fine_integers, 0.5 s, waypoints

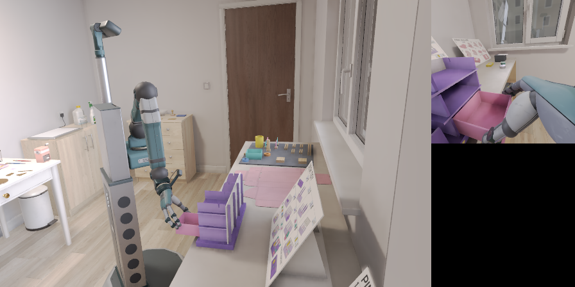R 43 -562 69, 45 -56 -70, -74 -67 6, 86, tips 15 -4 125, 21 98 126, 4 97 126. Base. Camera -328 -1553 669, 46 85 -28, 87 -49 -5
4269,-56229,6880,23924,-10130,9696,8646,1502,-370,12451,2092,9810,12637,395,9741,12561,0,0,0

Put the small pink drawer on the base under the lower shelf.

4921,-56810,6853,23961,-10095,9814,7153,1451,998,12584,2021,9258,12740,477,8889,12602,-14,0,2
